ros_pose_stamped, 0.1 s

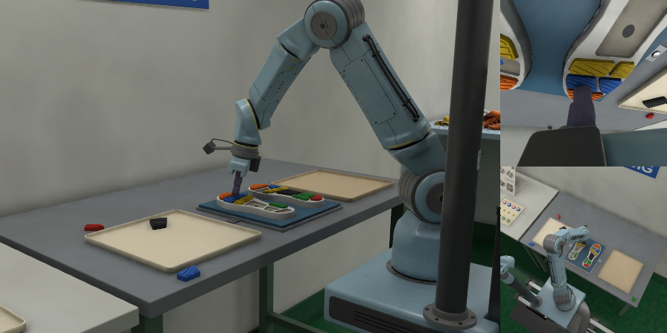R 512 106 50, 17 12 -98, -55 84 1, 0. Base. Camera -365 1087 382, 63 -75 -20, -76 -65 0
pose: {position: {x: 0.5120, y: 0.1062, z: 0.0495}, orientation: {x: -0.285, y: 0.953, z: 0.033, w: 0.100}}
gripper: {position: 0.0000}
base: {forward: 0.0000, left: 0.0000, turn_left: 0.000}

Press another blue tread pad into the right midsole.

pose: {position: {x: 0.5086, y: 0.0980, z: 0.0605}, orientation: {x: -0.302, y: 0.948, z: 0.033, w: 0.096}}
